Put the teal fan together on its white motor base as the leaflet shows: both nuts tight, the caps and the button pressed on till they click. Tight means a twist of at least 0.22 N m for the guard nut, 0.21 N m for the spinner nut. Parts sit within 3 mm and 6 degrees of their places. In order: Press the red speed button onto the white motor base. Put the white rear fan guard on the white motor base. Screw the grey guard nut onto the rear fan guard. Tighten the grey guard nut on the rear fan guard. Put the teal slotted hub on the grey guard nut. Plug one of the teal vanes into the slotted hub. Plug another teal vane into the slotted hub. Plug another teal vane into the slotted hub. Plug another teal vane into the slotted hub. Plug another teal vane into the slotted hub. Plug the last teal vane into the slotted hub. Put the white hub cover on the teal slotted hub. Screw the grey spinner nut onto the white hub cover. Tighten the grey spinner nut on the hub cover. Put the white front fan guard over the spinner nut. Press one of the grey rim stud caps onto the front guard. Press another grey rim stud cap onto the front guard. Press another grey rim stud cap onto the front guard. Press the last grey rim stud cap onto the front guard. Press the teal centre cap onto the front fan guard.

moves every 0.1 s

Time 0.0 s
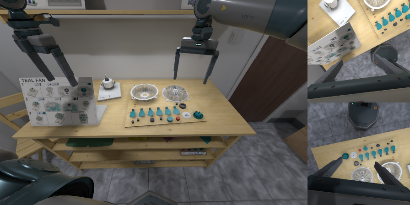C541 R544563362500600500406500533128e602510300 L402557348500600500595500467128e354506279 E519541

R501499498 L501499498
L501497498
R500500499e500499502 L501494498e501495502
R500500499e501496503 L500489499e501489502
Re502493504 L500484499e500484502
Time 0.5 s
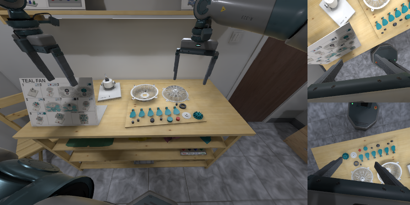C541 R544564362500600500406500533128e602510300 L402557348500600500595500467128e354506279 E519541

R501500498e503492504 L500480498e500481502
Re504491504 L501477498e501478502
Re504490504 L501476498e501477502
Re503490504 L501477499e501478502
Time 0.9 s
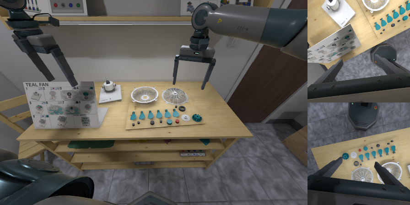C541 R544571361500600500405500533128e604514301 L402557348500600500595500467128e354506279 E519541

R501498499e502492503 L501480499e501481502
Re501494503 L500485499e501486502
L500490498
L500495498
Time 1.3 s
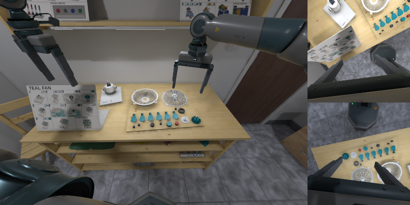C541 R544576362500600500406500533128e605516302 L402557348500600500595500468128e354506279 E519541

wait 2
R501498498
R503499497 B500501501
R505499496 B501502502
R508499495500501500500 B501503504
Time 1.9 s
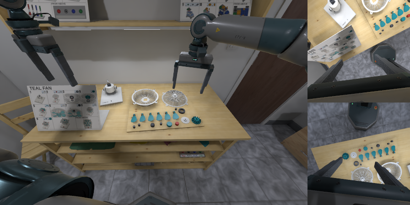C541 R545576361500600500406500533128e605516302 L402557348500600500595500467128e354506279 E519541

R511499494 B501504506
R514499491500502500500 B502505507
R517498489500502500500 B502506508
R520499488500503500500 B502507510
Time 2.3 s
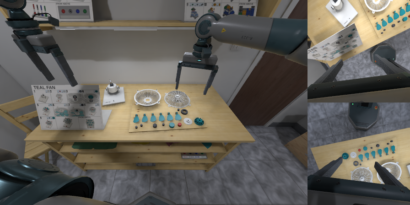C541 R549576359500600500406500535128e610516299 L402557348500600500595500467128e354506279 E519541

R523499487500503500500 B503508512
R525499485500503500500 B503509513
R528499484500503500500 L501499499 B503511514
R530499481500504500500 B504511515
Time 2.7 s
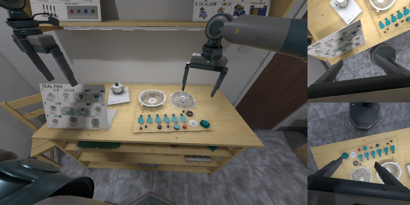C541 R555576356500600500407500537128e616517296 L401557348500600500595500467128e353506278 E519541

R532498479500504500500e527499479 B504512516
R535499478500504500500 B504513517
R537499477500505500500 B504513518
R537499475500505500500 B505514519
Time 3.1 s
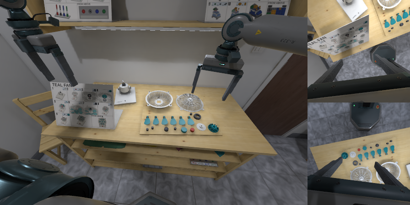C541 R568576348500600501409499542128e627517287 L402557348500600500595500467128e354506279 E519541

R539500473499505500500 B505515520
R539500472499505500500 B505515520
R540499471499505500500e530503467 B505515521
R541499469500506500500e530503464 B505516522
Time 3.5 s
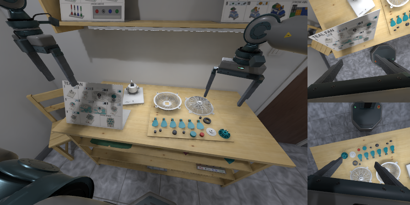C541 R579576341500600500412499547128e636518278 L402557348500600500595500467128e353506278 E519541

R542499467500506500500e529503462 B505516522
R541499466500506500500 B505516522
R541499466499506500500 B505516522
R541499465499506500500 B505517523
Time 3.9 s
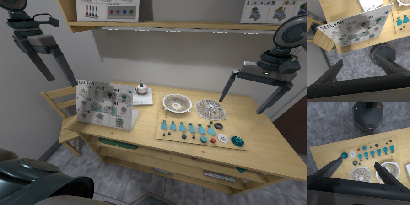C541 R594576329499600501416499554128e647520263 L401557348500600500595500467128e354506279 E519541

R540499465499505500500 B505517523
R539499464500505500500 B505516522
R538499464500505500500e520508457 B505516522
R537499463500506500500 B505516522
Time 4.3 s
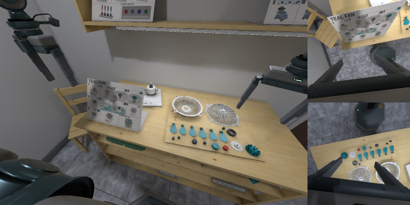C541 R607576318499600501419499559128e656524248 L401557348500600500595500467128e354506279 E519541

R536500464499506500500 B505515521
R534500464499505500500 B505515520
R533500465499505500500 B505515520
R531499466500505500500 B505514519
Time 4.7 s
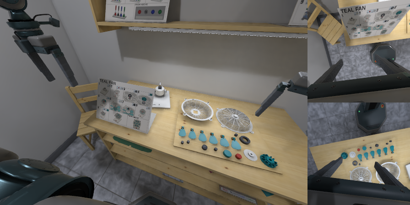C541 R618576308499600500422499563128e660528236 L401558348500600500595500467128e352506279 E519541

R528499467500505499500 B505513518
R527499468500505499500 B504513517
R525500469500504500500 B504512516
R523499471500504500500e504509469 B503511515
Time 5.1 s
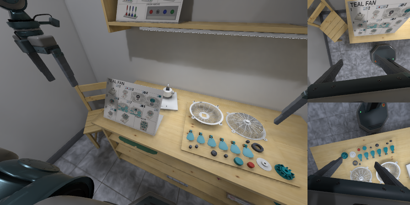C541 R627576297500600501426499568128e663532223 L401558348500600500595500467128e353506279 E519541

R522499473499504500500e503507471 B503510514
R520500475 B503509513
R517500477500503500500 B503508512
R515500480500503500500 B503507510
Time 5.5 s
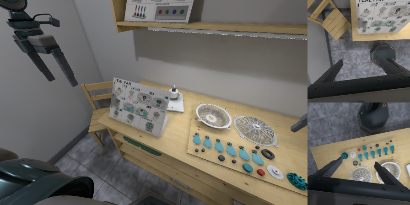C541 R634576289499600500429499570128e664535213 L402557348500600500595500467128e353506279 E519541

R513499482 B502506508
R511499485 B502505507
R508500487500501500500 B501504506
R506500490 B501503504
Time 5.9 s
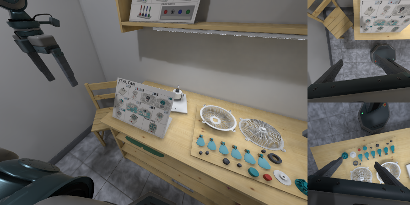C541 R639576283499600501431499572128e665537207 L402557348500600500595500467128e354506280 E519541

R504500493500501500500 B500502502
hold
hold
hold
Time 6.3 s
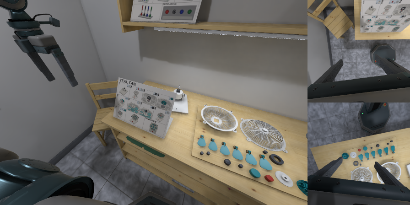C541 R640576281499600501431499573128e665538205 L402557348500600500595500467128e354506280 E519541

R500499499
hold
hold
E493500
E474500
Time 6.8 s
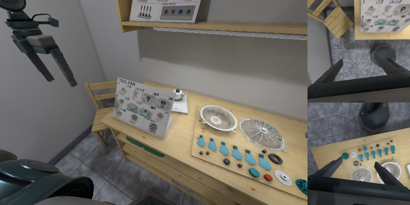C541 R639576283499600501430499572128e665538208 L400557347500600500595500469128e353506278 E518541

E444499
E411499
E382498
E361498
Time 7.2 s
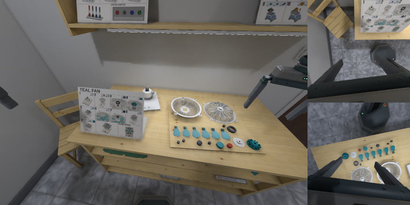C541 R608576331499600500409499541128e661538270 L363557301500600500600500507128e345506219 E496541

E349498
E348498
E358498
E378498
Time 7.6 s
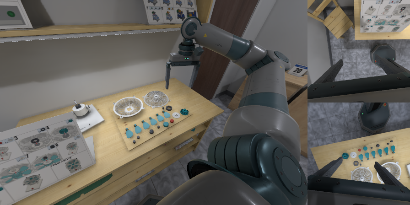C540 R526577375499600500402499478128e604539357 L347558204500600500576500565128e382506128 E460540

E407499
E442499
hold
hold
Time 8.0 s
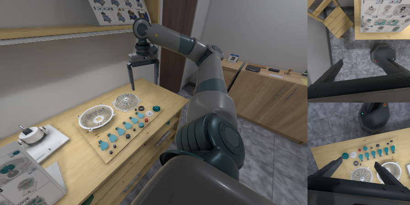C540 R487577376499600499411499454128e568539380 L358558165500600500557500582128e411506101 E445540

hold
hold
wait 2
R501506499
R501513499
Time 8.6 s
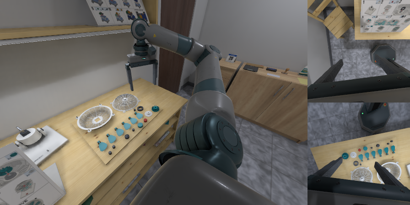C540 R486578376499600499412499453128e567539380 L359558164500600500556500583128e412506100 E444540

R500525498
R500536497
R500548497
R500557496500501500460
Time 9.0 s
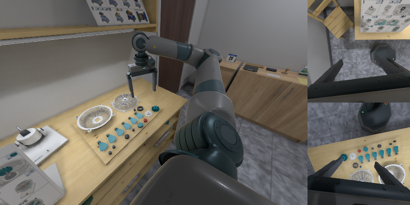C540 R486590375500600499412499453128e568543380 L359558164500600500556500583128e412506100 E444540

R500558496500504500460
R500555496500508500460
R500552496500513501460
R500551496501518501460
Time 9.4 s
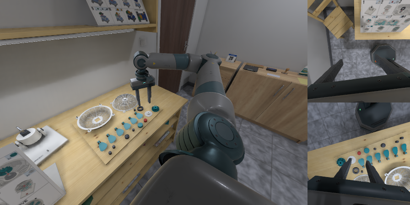C540 R486607374500600499408500460057e570548380 L359558164500600500556500583128e412506100 E444540

R500555496501521501484e500510500
R500557496501522500500e498507501
R500553497500522500500
R500545498500521500500
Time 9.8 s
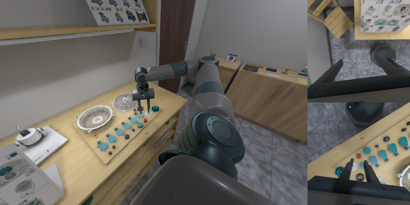C540 R485628373500600500401500487041e570551380 L358558164500600500556500583128e412506100 E444540

R500534499500518501500
R501525499500515501500
R501515499
R501509499
